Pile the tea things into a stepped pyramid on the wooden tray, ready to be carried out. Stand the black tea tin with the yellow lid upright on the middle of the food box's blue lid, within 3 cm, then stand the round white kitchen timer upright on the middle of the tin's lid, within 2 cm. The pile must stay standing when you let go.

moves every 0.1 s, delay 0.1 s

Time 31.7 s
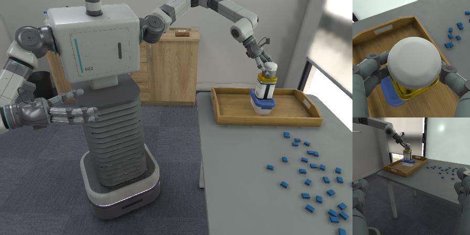C535 R439580384585507552552498414126t500425646i512574647m488574647e333620419 L614605503560570462446500416059t500542645i512467647m488465647e527534598

L496494503t500511500i500485500m500487500
L493488504t500515500i500481500m500483500
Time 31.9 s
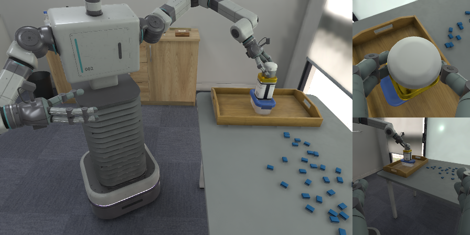C535 R439580384585507552552498414126t500425646i512574647m488574647e333620419 L614605503560570462446500416065t500544646i512464647m488462647e527534598

L488479507t500518500i500480500m500481500
L483471510t500515500i500481500m500481500
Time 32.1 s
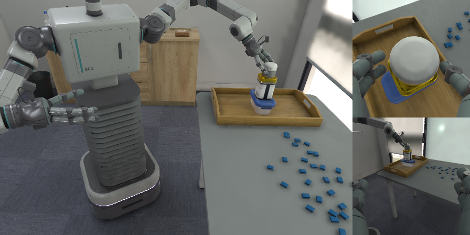C535 R439580384585507552552498414126t500425646i512574647m488574647e333620419 L613602504560570462446500416085t500554646i512452647m488451647e525533599

L477464514t500518499i500484500m500484500
L471463516t500511500i500486500m500483499
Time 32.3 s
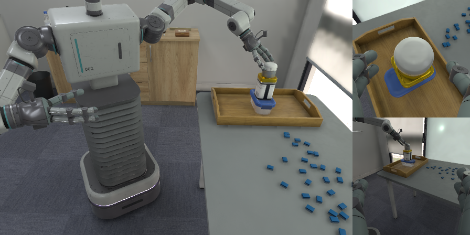C535 R439580384585507552552498414126t500425646i512574647m488574647e333620419 L609596507560570462446500416107t500564646i512440647m488440647e521531602

L467466519t500506501i500490500m500490500e464504521
L465473520t500504500i500493499m500493499e467522526
